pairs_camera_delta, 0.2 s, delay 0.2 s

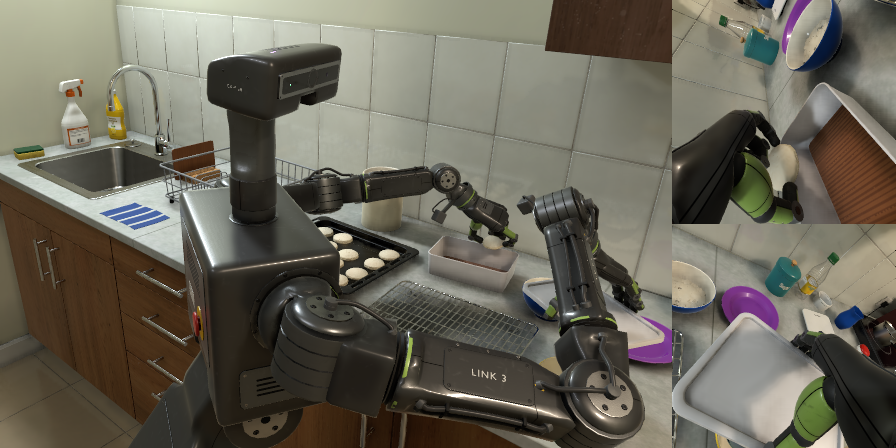R 421 146 952, -2 92 39, 95 -10 30, 96, tips 16 -26 115, 21 120 115, 4 120 118, -12 119 115, -28 112 97. L 391 52 1409, 27 69 67, -86 -15 50, 30, tips 16 -16 107, 16 -78 108, 6 -45 62, -10 -43 56, -22 -41 51. Base. Camera 1575, 3 -92 -40

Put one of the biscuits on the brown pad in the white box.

R: position x=+0 y=+0 z=+0 thumb thumb_x=-3 thumb_y=+3 thumb_z=+1 index index_x=+1 index_y=-9 index_z=+4 middle middle_x=+0 middle_y=-6 middle_z=+2 ring ring_x=+0 ring_y=-7 ring_z=+3 little little_x=+0 little_y=+0 little_z=+0 | L: position x=-4 y=+46 z=+14 rotation rx=-0.1 ry=+1.1 rz=+0.5 grip=-15 thumb thumb_x=+0 thumb_y=-4 thumb_z=-1 index index_x=+1 index_y=+6 index_z=-2 middle middle_x=+0 middle_y=+1 middle_z=+1 ring ring_x=+0 ring_y=+0 ring_z=+0 little little_x=+0 little_y=+0 little_z=+0 | base forward=+0 left=+0 turn_left=+0.0
